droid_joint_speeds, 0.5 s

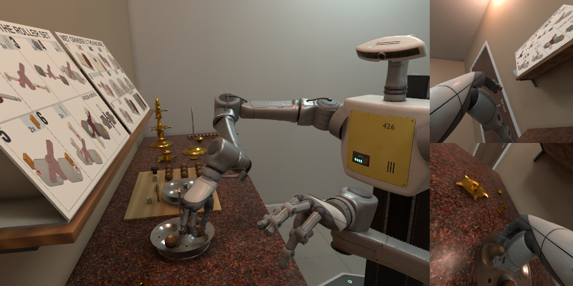R joints 85 57 -93 110 49 -56 67, 705 -152 77, 5 -13 -99, 94 34 0, 26, tips 15 30 134, 25 72 135, 7 72 135, -11 46 60. L joints 41 47 -48 115 -33 -71 94, 722 214 237, 89 2 -46, -44 -23 -87, 104, tips 9 10 133, 25 -111 135, 7 -113 136, -11 -44 71. Torso joints 578. Base. Camera 1027 575 558, -46 -85 -27, -87 49 -5

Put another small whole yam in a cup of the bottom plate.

[0.00, 0.01, 0.00, 0.00, 0.00, 0.00, 0.00, 0.89, -0.002, -0.001, 0.000, 0.000, 0.000, 0.000, 0.000, 0.000, 0.000, 0.000, 0.000, 0.000, 0.00, 0.00, 0.00, 0.00, 0.00, 0.00, 0.00, 0.00, 0.000, 0.000, 0.000, 0.000, 0.000, 0.000, 0.000, 0.000, 0.000, 0.000, 0.000, 0.000, 0.000, 0.000, 0.000, 0.000]
